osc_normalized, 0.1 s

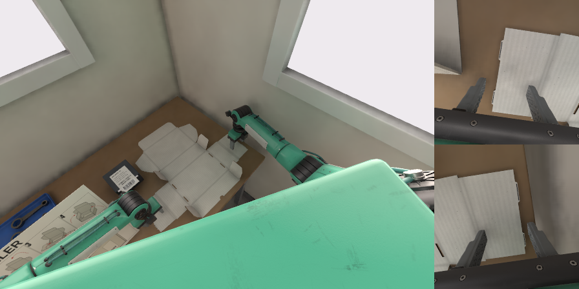R 610 -298 827, -3 4 -100, 45 -89 -5, 65. L 377 169 825, 2 -5 -100, 45 -89 5, 65. Base. Camera 123 -22 1654, 52 -18 -84, -32 -95 0

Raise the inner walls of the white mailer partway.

[0.001, -0.002, -0.022, 0.000, 0.000, 0.000, -0.18, -0.001, 0.000, -0.020, 0.000, 0.000, 0.000, -0.18, 0.000, 0.000, 0.000]
